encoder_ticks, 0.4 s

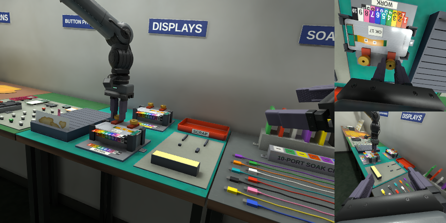R joints -66 48 -24 143 9 6 154, 173 -89 250, 69 68 -26, 72 -58 38, 94. L joints 64 64 -95 95 -62 -14 111, 409 401 83, 0 0 -100, 13 99 0, 26. Torso joints 592. Base. Camera -270 28 316, 93 26 -25, 29 -95 10
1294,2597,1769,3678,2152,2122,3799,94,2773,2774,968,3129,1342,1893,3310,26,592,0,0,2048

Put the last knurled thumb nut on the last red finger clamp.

1295,2597,1769,3677,2151,2122,3799,94,2820,2772,904,3133,1362,1908,2768,0,593,0,0,2048
